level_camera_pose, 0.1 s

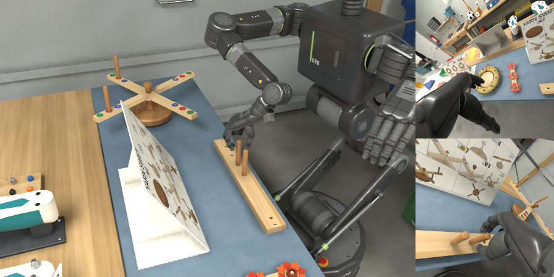R 104 753 1024, 1 100 0, -99 1 16, 28, tips 15 25 125, 24 68 126, 6 68 125, -10 40 66, -21 40 59. L 362 469 651, -1 100 0, 70 0 71, 96, tips 15 12 123, 21 -106 124, 4 -106 125, -13 -107 122, -28 -104 102. Base. Camera 852, 0 58 82, 100 0 0
R526688506501600500401501516028t500500500i500500500m500500500r500500500l500500500 L590617413499600500570500571096t500500500i500500500m500500500r500500500l500500500 B500500500

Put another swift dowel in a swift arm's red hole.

R526692506500600500401500516028
